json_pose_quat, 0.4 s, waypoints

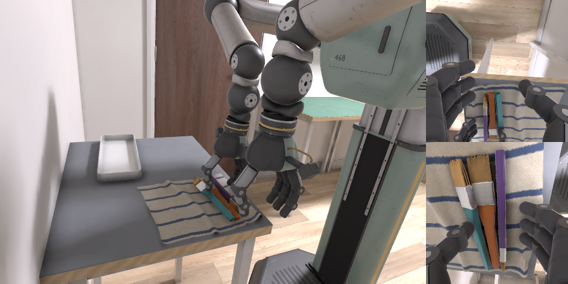R 477 -14 33, 12 1 -99, -99 -7 -12, 58, tips 0 -39 145, 23 36 147, 0 37 146, -23 37 147. L 490 178 102, 0 0 -100, 100 1 0, 55, tips 0 37 145, 23 -36 146, 0 -36 146, -23 -36 146. Base. Camera 754 513 380, -38 -85 -36, -92 38 9
{"right": {"position": [0.477, -0.014, 0.033], "rotation": [0.045, -0.729, 0.682, -0.040], "gripper": 0.058, "thumb": [0.000, -0.039, 0.145], "index": [0.023, 0.036, 0.147], "middle": [0.000, 0.037, 0.146], "ring": [-0.023, 0.037, 0.147]}, "left": {"position": [0.490, 0.178, 0.102], "rotation": [0.000, 0.705, 0.709, -0.003], "gripper": 0.055, "thumb": [0.000, 0.037, 0.145], "index": [0.023, -0.036, 0.146], "middle": [0.000, -0.036, 0.146], "ring": [-0.023, -0.036, 0.146]}, "base": [0.000, 0.000, 0.000]}

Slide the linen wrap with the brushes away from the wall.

{"right": {"position": [0.476, -0.014, 0.029], "index": [0.023, 0.037, 0.147]}, "left": {"gripper": 0.056, "thumb": [0.000, 0.038, 0.145]}}
